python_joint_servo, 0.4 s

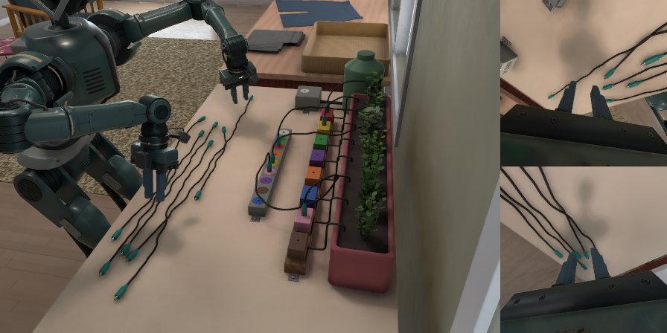R joints 111 61 -115 117 -93 93 -16, 399 -329 120, -2 -28 -96, 94 -34 8, 28. L joints 106 38 -111 97 -86 94 3, 471 235 126, -5 31 -95, -80 -58 -15, 28. Torso joints 325. Base. Camera 846 -1152 780, -21 81 -54, 97 23 -3
right.servo_j([1.937, 1.070, -2.012, 2.034, -1.623, 1.630, -0.286])
right.gripper.move(0.028)
left.servo_j([1.850, 0.657, -1.938, 1.692, -1.506, 1.642, 0.060])
left.gripper.move(0.028)
torso.move(0.325)
base.move(0.000, 0.000, 0.000)

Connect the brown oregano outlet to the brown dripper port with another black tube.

right.servo_j([1.901, 1.159, -2.121, 2.038, -1.810, 1.734, -0.447])
left.servo_j([1.793, 0.531, -2.004, 1.698, -1.451, 1.735, 0.007])
